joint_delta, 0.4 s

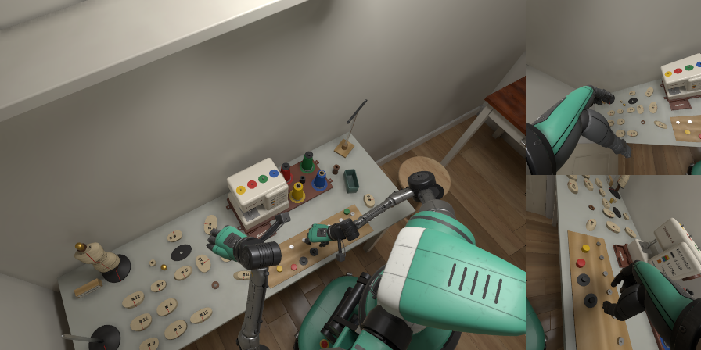R joints 34 56 -67 133 20 -64 49, 354 -89 105, 1 -2 -100, 89 46 0, 19, tips 15 23 124, 15 71 125, 7 43 74, -10 40 66, -21 39 59. L joints 110 43 -50 94 75 -115 42, 463 206 617, 0 0 -100, -100 0 0, 96, tips 15 12 123, 21 -106 124, 4 -106 125, -13 -107 122, -28 -104 102. Torso joints 297. Base. Camera 218 357 1507, 32 -36 -88, -79 -61 -4

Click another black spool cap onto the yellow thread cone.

R491489493493482501505499t500499500i500500500m500500500r500500500l500500500
